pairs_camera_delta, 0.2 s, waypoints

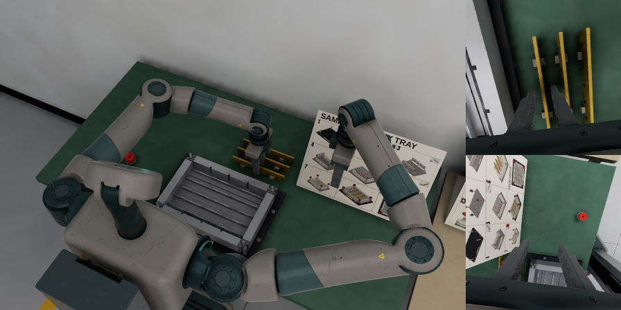R 306 55 1334, 3 58 81, -44 74 -51, 60. L 94 42 1712, 3 58 81, 45 -73 51, 32. Base. Camera 1455, -3 -58 -81

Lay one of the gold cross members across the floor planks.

R: position x=+0 y=+0 z=+0 | L: position x=+1 y=+2 z=+3 rotation rx=+0.1 ry=+0.1 rz=-0.1 | base forward=+0 left=+0 turn_left=+0.0
